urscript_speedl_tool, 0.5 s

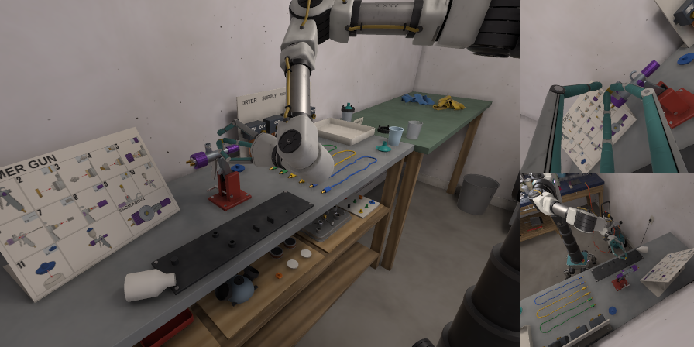R -109 268 722, -73 7 68, 16 99 7, 14, tips 0 -19 199, 10 7 201, -8 4 201. Base. Camera 530, -1 46 89, 100 2 0

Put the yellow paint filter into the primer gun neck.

speedl(in_tool([0.004, 0.002, 0.091, 0.28, 0.09, 0.21]), a=5)
rq_move(255)
set_thumb([0.000, 0.000, 0.000])
set_index([0.000, 0.000, 0.000])
set_middle([0.000, 0.000, 0.000])
set_base([0.000, 0.000, 0.000])
